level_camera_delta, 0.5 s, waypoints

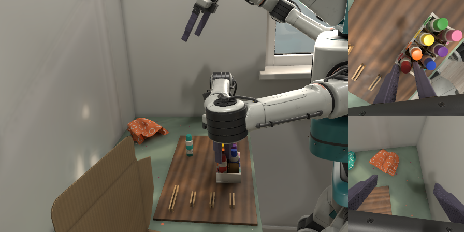R 61 190 1372, -45 87 22, 44 0 90, 128. L 126 533 929, 1 100 0, 81 0 59, 32. Base. Camera 631, -3 37 93, 100 7 0

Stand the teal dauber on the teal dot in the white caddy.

R500500500 L497459506500500500512 B500500500
